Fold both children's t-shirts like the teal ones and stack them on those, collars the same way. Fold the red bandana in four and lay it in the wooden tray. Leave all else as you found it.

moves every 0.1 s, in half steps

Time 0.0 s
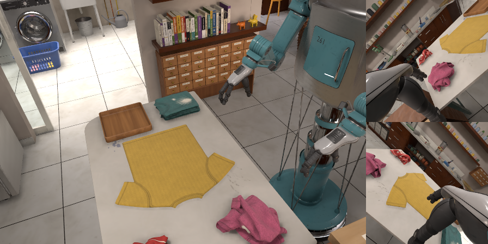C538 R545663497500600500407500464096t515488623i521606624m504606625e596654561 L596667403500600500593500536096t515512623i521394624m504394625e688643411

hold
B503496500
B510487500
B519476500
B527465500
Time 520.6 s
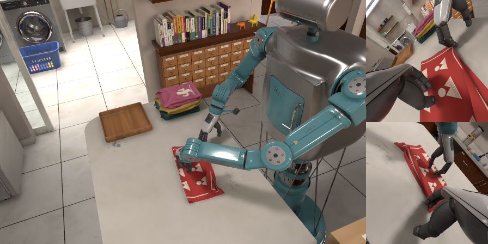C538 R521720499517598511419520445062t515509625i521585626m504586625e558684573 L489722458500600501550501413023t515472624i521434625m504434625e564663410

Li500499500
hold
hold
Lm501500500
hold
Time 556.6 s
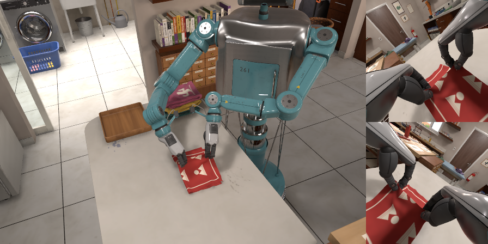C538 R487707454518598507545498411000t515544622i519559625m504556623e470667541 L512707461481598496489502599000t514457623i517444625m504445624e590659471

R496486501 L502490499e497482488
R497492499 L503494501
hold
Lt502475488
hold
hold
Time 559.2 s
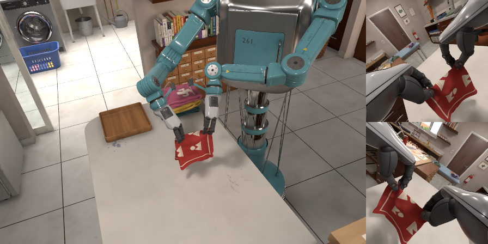C538 R486676454518598507545498411000t515544622i519559625m504556623e476637540 L512675461481598496489502599000t517457623i523444625m505446624e590624475

hold
hold
hold
hold
hold
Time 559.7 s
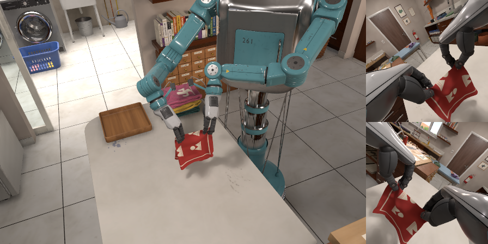C538 R486676454518598507545498411000t515544622i519559625m504556623e476636540 L512675461481598496489502599000t517457623i523444625m505446624e590624475

hold
hold
hold
hold
hold
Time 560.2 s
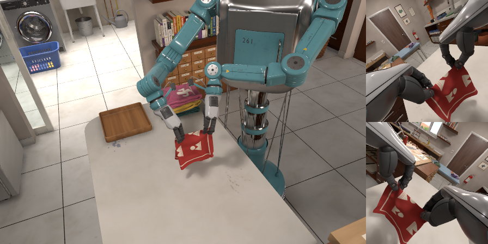C538 R486675454518598507545498411000t515544622i519559625m504556623e476636540 L512675461481598496489502599000t517457623i523444625m505446624e590624475

hold
hold
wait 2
R501496497500502500500 L502498496499502498500
R501494494497504499500 L503496491497504499500
R503492491496506501500 L506494487497506499500
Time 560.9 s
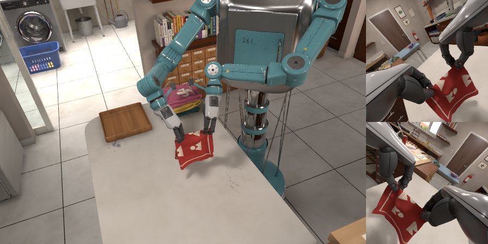C538 R486675453519598507544498410000t515544622i519559625m504556623e477637540 L512675460481598495490503599000t517457623i523444625m505446624e591623474

R505492490494508499500 L508494483496506498500
R507490486494508499500 L510492479494508499500
R507488486494510499500 L511490476493512500500
R510486482493512500500 L512486471492512498500
R511486481492514498500 L514484467492514498500
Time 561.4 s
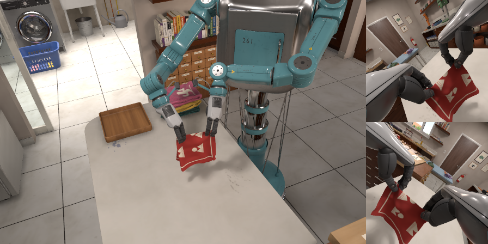C538 R488672449519598500536493407000t515544622i519559625m504556623e477638540 L515672455482598492499508600000t517457623i523444625m505446624e595622470

R512484478491514497500 L514484462492514498500
R512484478492514498500 L514484462492516498500
R514484477490516499500 L514484462490516499500
R516484477490516499500 L515484461490516499500
R516484477490516499500 L514484462491514501500e531480475
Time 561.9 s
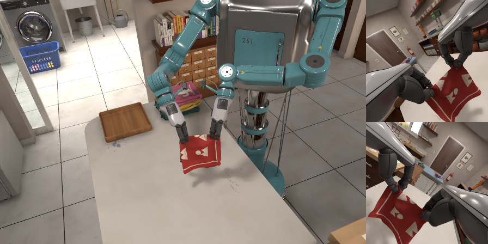C538 R492668443520597489523484404000t515544622i518559625m504556623e480640541 L519668445482597486513516598000t517457623i523444625m505446624e603619464

R515484476490516499500 L514484462491514501500
R514484477491514501500 L514484462491516501500i496520491
R516482477491514501500 L515484461491516501500
R516484477489516502500 L514484462491516501500
R516486477489516502500 L514484462491516501500
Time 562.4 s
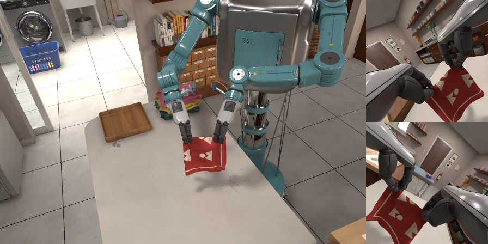C538 R496664437517596478509476403000t515544622i518559625m504556623e483643539 L523664435479596481526524594000t518457623i524444626m505446624e612615459

R516486477491516501500 L514484462491516501500
R516484477491516501500 L514484462491514501500
R516484477489514502500 L515484461491514501500
R516484477489514502500 L514482462491516504500
R518484476489516502500 L514484462491516504500
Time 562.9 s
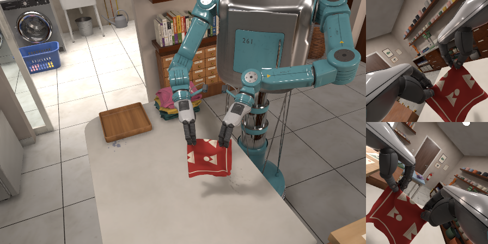C538 R500660430513594468497468405000t515544622i518559625m504556623e489645537 L526660425475594476538532587000t518457623i524444626m505446624e621612455

R518484476492516503500 L514484462492514503500e529482490
R516486477492514503500e519500485 L514486462492514503500
R515486479492514503500e508494487 L511486466492514503500
R514488481492512503500e505494490 L511488469492512503500
R513488484493510504500e507496488 L509488473492510503500
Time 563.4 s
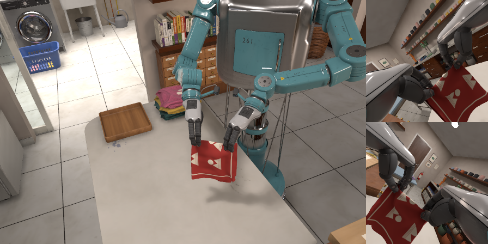C538 R504656424506591460485461409000t515544622i518559625m504556623e493645534 L529656415470591473548539579000t518456623i524444626m505446624e628608454

R510492486495510503500e505496490 L507490478495510503500
R510492489496508501500e503496491 L507492481497508502500
R508494490496506501500e500494493 L505492485497506502500
R506496494e498494494 L504496488
R502498496498502501500e498496497 L503498493498502501500
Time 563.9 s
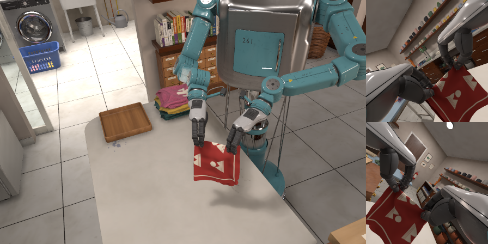C538 R506654421502590456480457412000t515544622i518559625m504556623e494643531 L531654411466590472552543574000t518456623i524444626m505446624e631607453

hold
R500500500
hold
hold
hold
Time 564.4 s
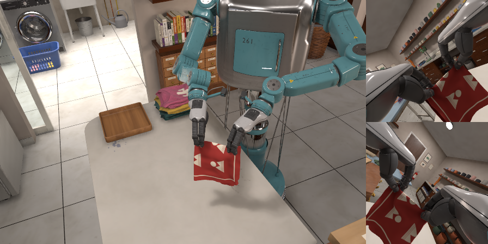C538 R506654421502590456480457412000t515544622i518559625m504556623e494643531 L531654410466590471552543574000t518456623i524444626m505446624e631607453

hold
hold
hold
hold
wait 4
B498499500
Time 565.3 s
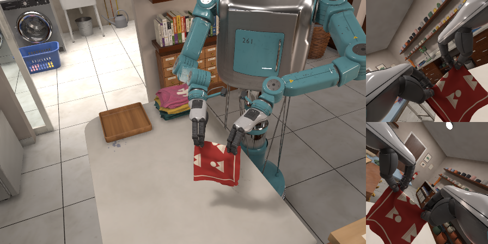C538 R506654421502590456480457412000t515544622i518559625m504556623e494643531 L531654410466590472552543574000t518456623i524444626m505446624e631607453

B494496501
B488491503
B482486505
B476482506
B471479507
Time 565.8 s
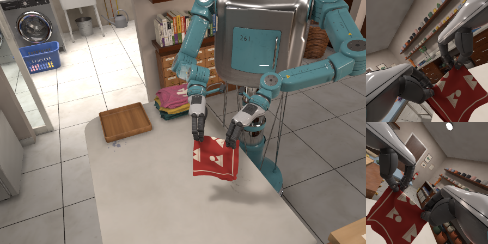C538 R506654429502590456481457412000t515544622i518559625m504556623e492643539 L531654419466590471551543574000t518456623i524444626m505446624e630607463

B466475508
B462472509
B458469510
B454466511
B450463512
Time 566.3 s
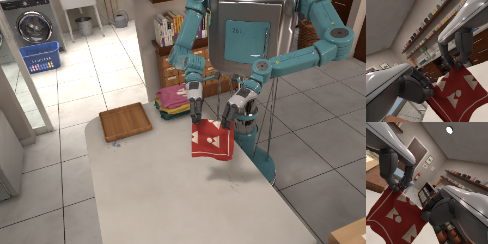C538 R505654453504590456484457411000t515544622i518559625m504556623e487643563 L530654443467590470549543576000t518456623i524444626m505446624e628607491

B448461513
B446460514
B445459514
B444458514
B443457513
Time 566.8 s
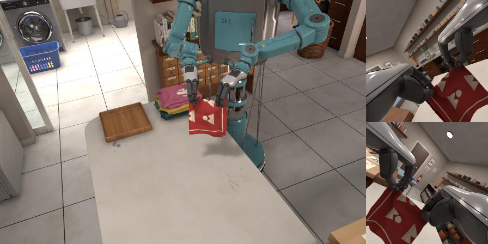C538 R502654485506590456489457410000t515544622i518559625m504556623e478643594 L527654477469590468544543579000t518456623i524444626m505446624e623607530

B443458513
B444458514
B446459514
B448461513
B450463512
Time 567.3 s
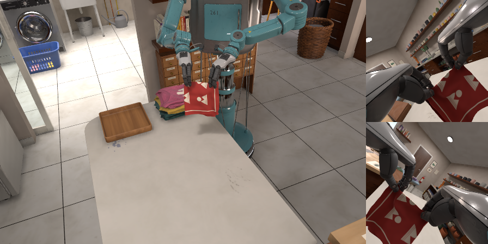C538 R497654519508590456494457410000t515544622i518559625m504556623e468643626 L523654512471590467540543581000t518456623i524444626m505446624e615607569

B452465511
B456468511
B461471510
B465474509
B469477507
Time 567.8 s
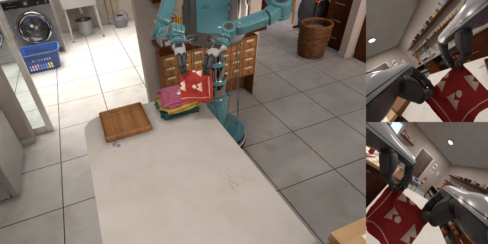C538 R492654544510590457497457410000t515544622i518559625m504556623e459643649 L518654538472590465537543582000t518456623i524444626m505446624e608607599

B474481506
B480485505
B486490504
B492494502
hold
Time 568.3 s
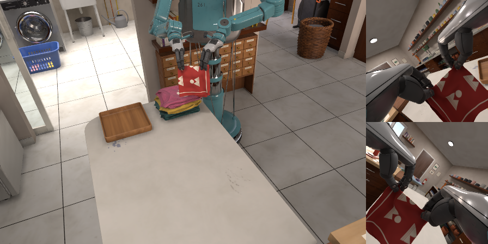C538 R490654554511590457499457410000t515544622i518559625m504556623e454643659 L516654549473590465536543583000t518456623i524444626m505446624e605607612

hold
hold
hold
hold
hold
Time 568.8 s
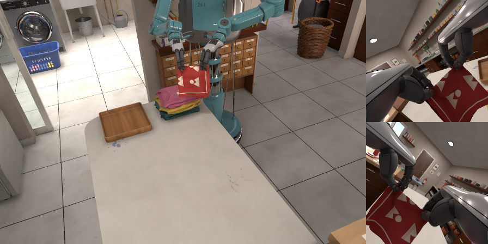C538 R490654554511590457499457410000t515544622i518559625m504556623e454643659 L516654549473590465536543583000t518456623i524444626m505446624e605607611

hold
hold
hold
hold
hold
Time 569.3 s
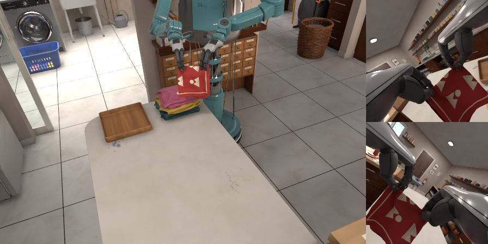C538 R490654554511590457499457410000t515544622i518559625m504556623e454643659 L516654549473590465536543583000t518456623i524444626m505446624e605607612

hold
hold
hold
hold
hold
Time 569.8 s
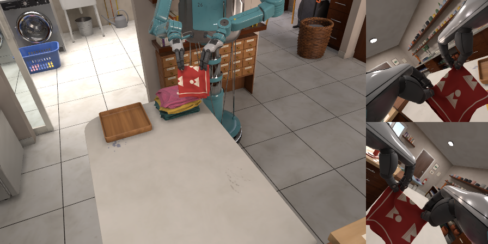C538 R490654554511590457499457410000t515544622i518559625m504556623e454643659 L516654549473590465536543583000t518456623i524444626m505446624e605607612

hold
hold
hold
hold
hold
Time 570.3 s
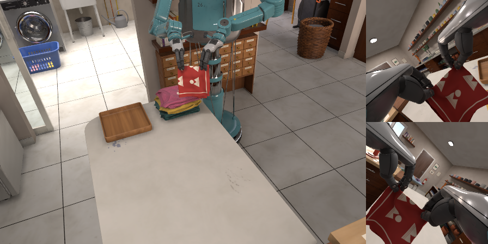C538 R490654554511590457499457410000t515544622i518559625m504556623e454643659 L516654549473590465536543583000t518456623i524444626m505446624e605607612

hold
B500499501
B500495502
B502488505
B503482508
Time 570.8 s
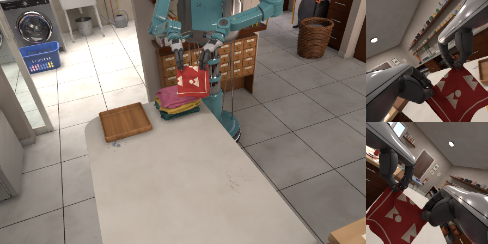C538 R488654554511590457500457410000t515544622i518559625m504556623e452643659 L514654549473590465535543583000t518456623i524444626m505446624e603607612

B504476511
B506470514
B507464516
B508459518
B509455521
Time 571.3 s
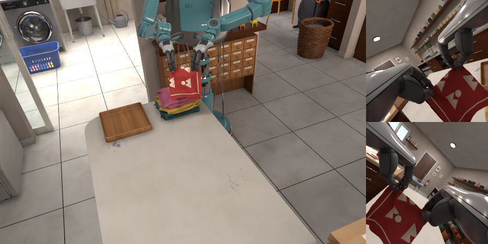C538 R478654551514590458505457410000t515544622i518559625m504556623e437643655 L504654548475590463530543585000t518456623i524444626m505446624e591607616

B510450523
B510446525
B511442527
B512438528
B513435529
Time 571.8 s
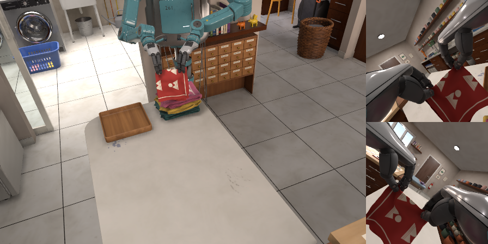C538 R461654546518590460514457411000t515544622i518559625m504556623e411643645 L488654546479590461521543588000t517456623i524444626m505446624e568607622

B513433531
Rt503522489 B514432532
B514431532
B514430532
Lm500508496 B514429532
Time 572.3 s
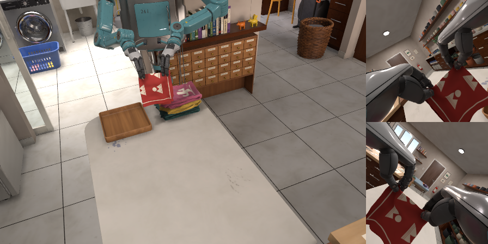C538 R442654538523590462525457413000t515544622i518559625m504556623e381643630 L469654540484590459510543590000t517456623i524444626m505446624e539607626

B515429532
B514430532
B514432532
B513435530
B512437529
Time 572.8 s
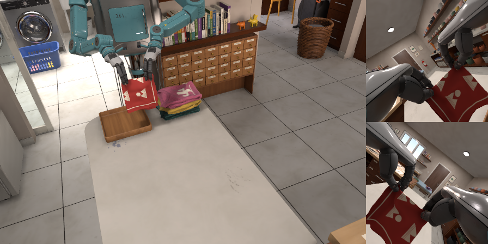C538 R425654527527590465535457417000t515544622i518559625m504556623e353643611 L451654532489590457499543590000t517456623i524444626m505446624e510607626

B512440528
B511444526
B510448524
B509452522
B508456520
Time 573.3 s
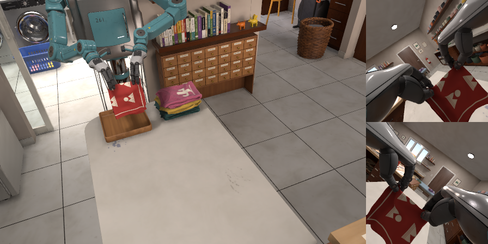C538 R412654517530590468543457421000t515544622i518559625m504556623e332643593 L438654525493590456491543590000t517456623i524444626m505446624e487607624

B507461517
B506467515
B505473512
B504479510
B503485507
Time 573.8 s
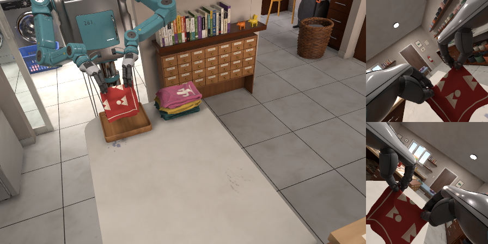C538 R406654511532590469547457423000t515544622i518559625m504556623e321643582 L431654521496590456486543589000t517456623i524444626m505446624e474607621

B502492504
hold
hold
hold
hold
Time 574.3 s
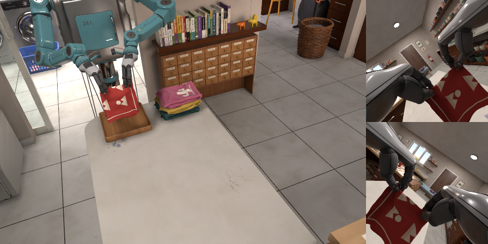C538 R406654511532590469547457423000t515544622i518559625m504556623e320643581 L431654520496590456486543589000t517456623i524444626m505446624e472607621

hold
hold
hold
hold
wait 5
R501502497 L501502497
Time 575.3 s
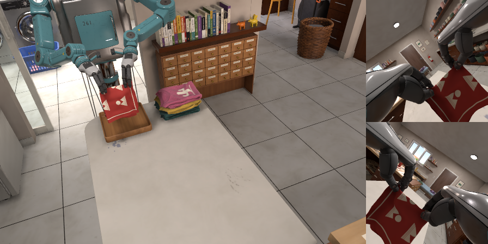C538 R406654511532590469547457423000t515544622i518559625m504556623e319643581 L431654520496590456486543589000t517456623i524444626m505446624e472607621

R502504496e495492492 L502504496
R506506494e492490488 L504506495
R505508492e495490489 L506508491
R505510490497498499500 L508510490497500499500
R507512488 L508512490
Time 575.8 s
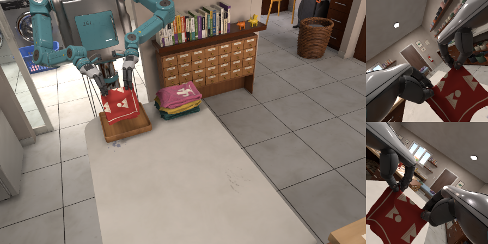C538 R407656509533589469548456424000t515544622i518559625m504556623e319641579 L432656518496589455486544589000t517456623i524444626m505446624e472608620

R507514488 L507514488497498499500
R508514487 L507516488
R508516487497500499500 L508518487
R510518486 L508520487499500498500
R510522486497498499500 L510522486497500499500
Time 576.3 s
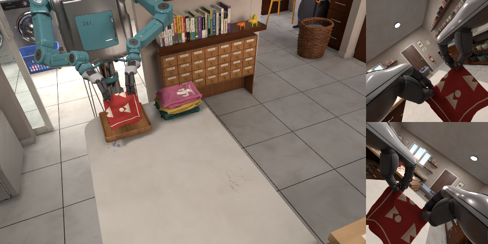C538 R409660505533589468548455425000t515544622i518559625m504556623e322641579 L434660515497589454486545588000t517456623i524444626m505446624e469611620

R509524485 L509526485497500499500
R508528487499500498500 L507528486497498499500
R507528488496500498500 L507528488
R503530491 L506528491497500499500
R503530491 L503528491
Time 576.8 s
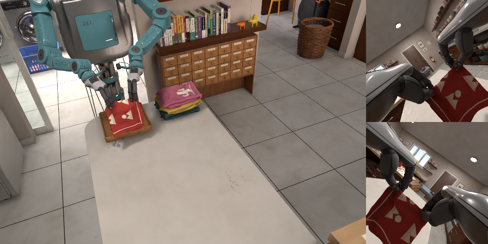C538 R411668502534588466548453426000t515544622i518559625m504556623e325641580 L436668512497588452486547587000t517456623i524444626m505446624e465616619

R505532492 L503532493497500499500
R503532493497500499500 L503534493e482518498
R501534494 L501536494499500498500e481518496
R501536494 L501534494e479520497
R502536496 L501536497497500499500e481524500
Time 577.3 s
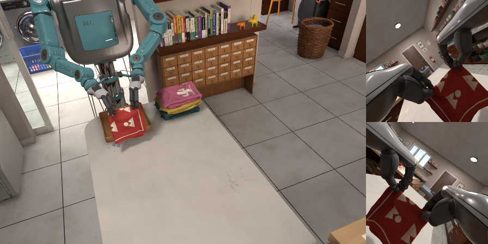C538 R412677500534587465548452427000t515544622i518559625m504556623e328641581 L436677510498587451486548587000t517456623i524444626m505446624e461622618

R501532497499500498500 L502532499e482522502
R498532504 L498532504
R497530509497500499500 L495528508
R494530516 L495528518499500498500
R491526523 L492524524
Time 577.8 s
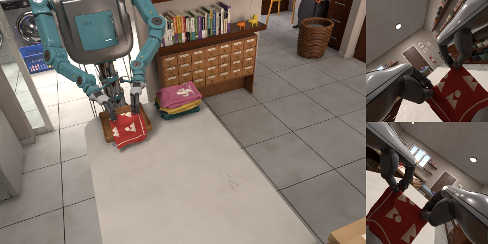C538 R411685502535586464547450427000t515544622i518559625m504556623e329644584 L436685512498587450486549586000t517456623i524444626m505446624e457627620

R489520527 L491520527497500499500
R490514528497500499500 L490516528
R490510528 L490510528
R489510531 L489508531
R487510532 L487510532499500498500
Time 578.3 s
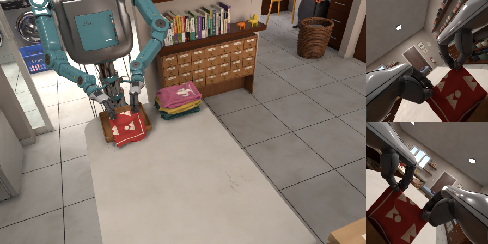C538 R408688510535586463547449428000t515544622i518559625m504556623e325650591 L433688520499586449486550585000t517456623i524444626m505446624e461632625

R487510532499500498500 L487510532
R487510532 L487510532497500499500
R487510532 L489510531e512510518
R489512531498500501500 L491512530e510508515
R490514528497500499500 L488512529e507510514
